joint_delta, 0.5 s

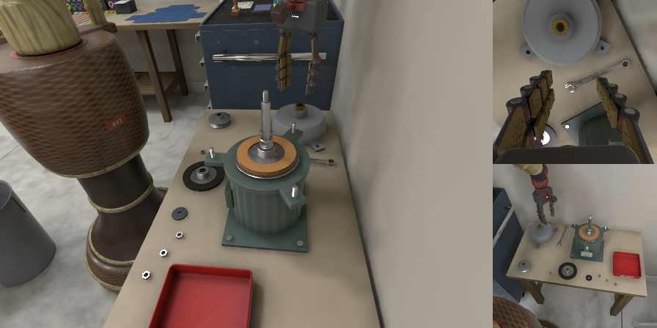R joints -23 31 28 76 0 44 -63, 633 252 908, 0 -1 -100, 100 -7 0, 58. Torso joints 254. Camera 881 -316 1191, -45 60 -66, 83 55 -6

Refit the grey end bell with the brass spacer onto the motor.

R439568507456506465557500
